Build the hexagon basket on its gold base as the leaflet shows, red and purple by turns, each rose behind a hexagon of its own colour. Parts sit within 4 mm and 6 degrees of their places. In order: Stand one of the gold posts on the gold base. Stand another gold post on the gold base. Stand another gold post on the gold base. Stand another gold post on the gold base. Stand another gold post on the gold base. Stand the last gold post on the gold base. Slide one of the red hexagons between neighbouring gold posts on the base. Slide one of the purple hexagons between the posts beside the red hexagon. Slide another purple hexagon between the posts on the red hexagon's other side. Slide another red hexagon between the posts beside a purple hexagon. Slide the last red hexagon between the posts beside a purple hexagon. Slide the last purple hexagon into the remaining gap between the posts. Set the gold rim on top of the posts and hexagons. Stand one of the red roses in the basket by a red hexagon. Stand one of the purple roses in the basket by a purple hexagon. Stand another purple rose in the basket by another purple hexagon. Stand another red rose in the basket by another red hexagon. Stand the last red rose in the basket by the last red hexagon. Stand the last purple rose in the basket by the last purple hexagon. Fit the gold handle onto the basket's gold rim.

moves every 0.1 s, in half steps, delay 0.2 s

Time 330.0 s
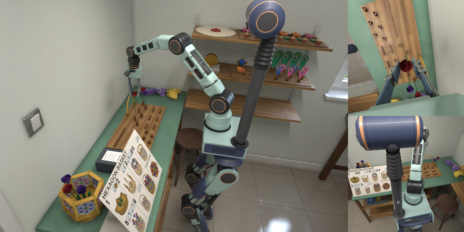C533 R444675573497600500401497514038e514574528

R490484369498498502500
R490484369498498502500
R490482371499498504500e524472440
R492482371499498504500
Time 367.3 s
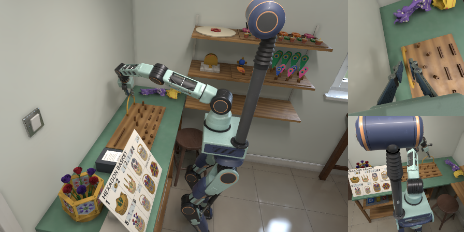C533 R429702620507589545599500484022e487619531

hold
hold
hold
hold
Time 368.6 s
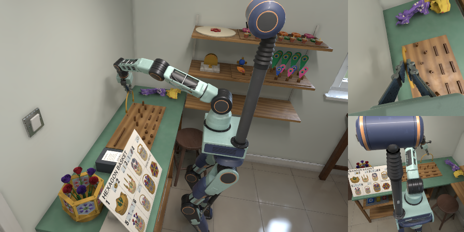C533 R428688608505589546599501488008e488604516

R490466379500472498500
R490466379500470498500
R488466380500468500500
R488464382498464500500
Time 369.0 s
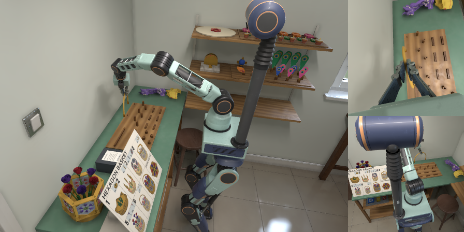C533 R426680582496589546600500508008e495588496

R490464379498462498500
R489464377500460498500
R488466380500460498500
R488466380500458498500
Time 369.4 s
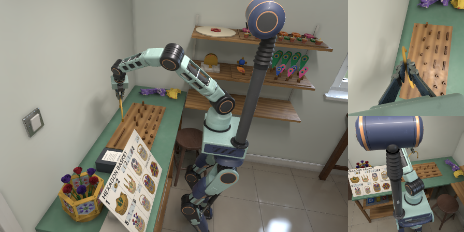C533 R424673556483589543594501535008e508575484

R488466380498456500500
R488466378498456500500
R490464379500454500500
R490466379500454498500
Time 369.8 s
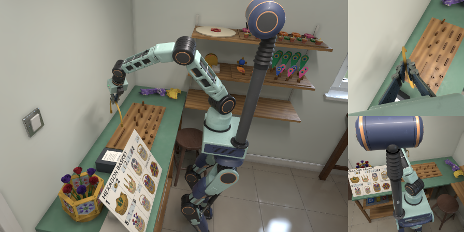C533 R422665529470588536577501563008e520566480

R489466377498454498500
R488464378498454500500
R488464380500454500500
R489464377500454500500
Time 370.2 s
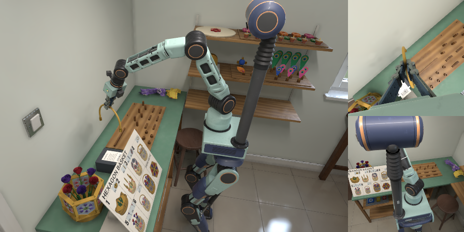C533 R420657503460589523551500586008e529561480

R489466377498456500500
R489466377498458500500
R490464381498458500500
R490464379500458500500e495506487
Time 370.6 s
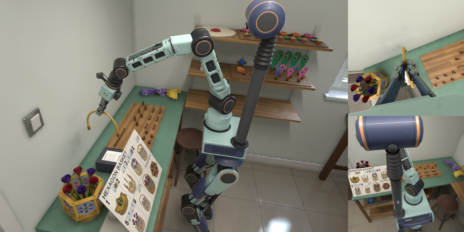C533 R417649476454588509520501598008e532560479

R488464380500460500500e488510482
R489468375498462500500e482514482
R489470377498464500500
R489478377498466500500
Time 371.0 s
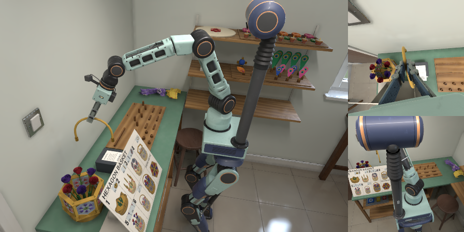C533 R415641450454589495489500599008e530562476

R489492377498470500500
R491524383498474500500
R492552397498476500500
R494572426498482502500
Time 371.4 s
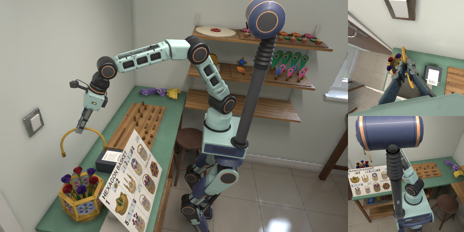C533 R413638423457589483466501594008e522569469

R495580458498490502500
R498574480
R501562494
R502544498
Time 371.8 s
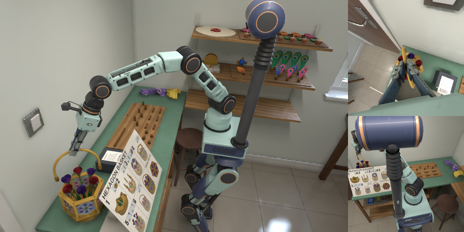C533 R412654409459588478455501590008e517575464

R500528500
R500514502
hold
R500498500
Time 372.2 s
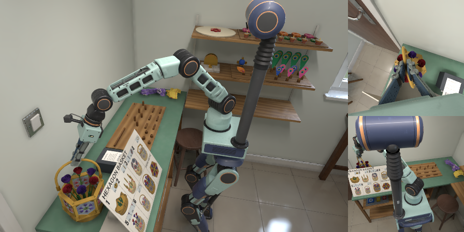C533 R412663408458588478456501590008e516577463

hold
hold
R500502500
R500506500
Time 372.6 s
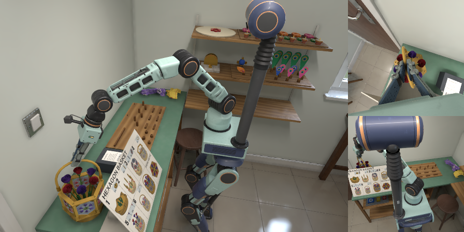C533 R412663408458588478456501590008e516577463

R502510500
R502510500
R500510500
R500512500
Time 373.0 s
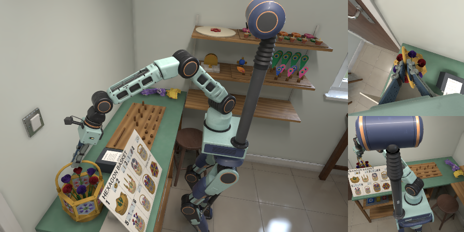C533 R412664408458588478456501590008e516577463

R500512500
R500512500
R500510502
R500506502
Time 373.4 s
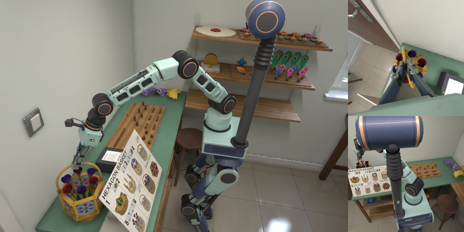C533 R412667408458588478456501590008e515578463

hold
hold
R500500500500500500522
hold
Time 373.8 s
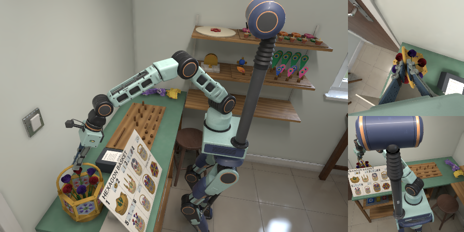C533 R412667408458588478456501590008e515578463

hold
hold
hold
hold
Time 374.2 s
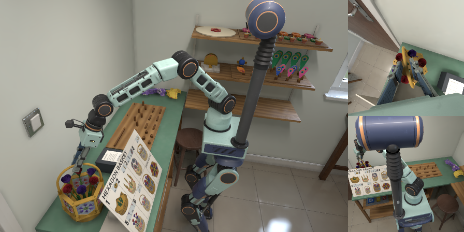C533 R412667408458588478456501590030e515578463

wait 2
R500472500
R505444503
R533440519
R563454535
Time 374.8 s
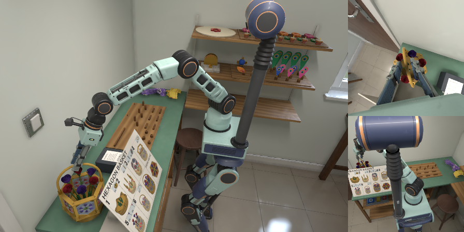C533 R413662409458588478456501590030e516576464

R582470546
R586480549
R577488544
R565490537
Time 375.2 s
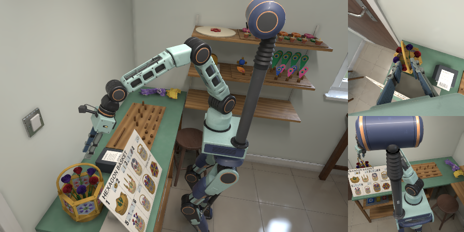C533 R429654418458588478455501589030e531562472

R549494528
R533498519
R517502511
hold
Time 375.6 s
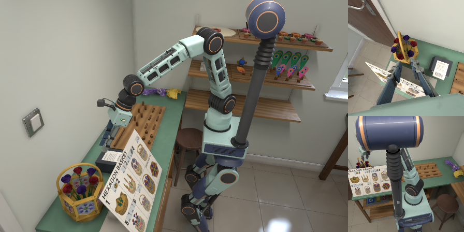C533 R440653424458588478455501590030e540556478

hold
hold
hold
hold
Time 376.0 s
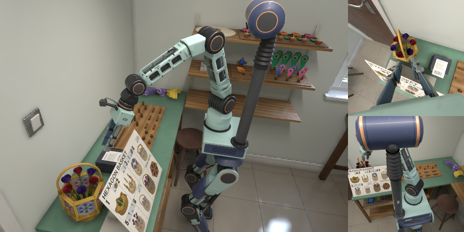C533 R441653424458588478455501590030e540556478

hold
hold
hold
hold
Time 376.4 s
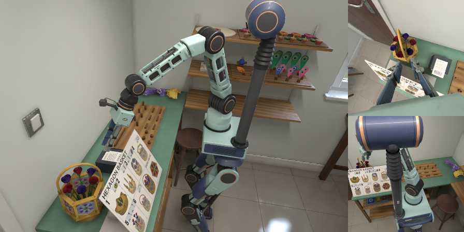C533 R441653424458588478455501590030e540556478

hold
hold
hold
hold
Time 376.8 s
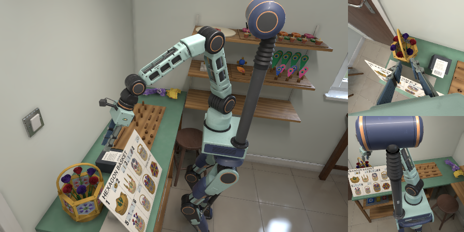C533 R441653424458588478455501590030e540556478

done
